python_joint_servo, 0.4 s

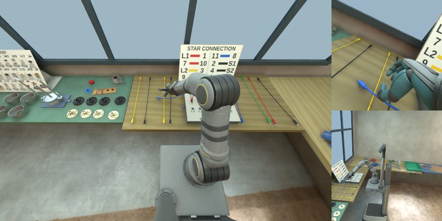R joints -7 28 9 111 48 -2 -20, 547 163 61, 7 36 -93, 99 -15 1, 14, tips 14 21 91, 14 58 91, 5 37 62. Torso joints 525. Base. Head 0 57. Camera 9 159 663, 54 0 -84, 0 -100 0
arm.servo_j([-0.122, 0.487, 0.159, 1.943, 0.842, -0.044, -0.342])
arm.gripper.move(0.014)
arm.move_thumb(0.014, 0.021, 0.091)
arm.move_index(0.014, 0.058, 0.091)
arm.move_middle(0.005, 0.037, 0.062)
torso.move(0.525)
base.move(0.000, 0.000, 0.000)
head.move(-0.002, 0.999)

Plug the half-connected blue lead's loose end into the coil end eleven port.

arm.servo_j([-0.236, 0.574, 0.093, 1.867, 1.064, -0.154, -0.292])
arm.move_thumb(0.014, 0.021, 0.090)
torso.move(0.526)
head.move(-0.003, 0.999)
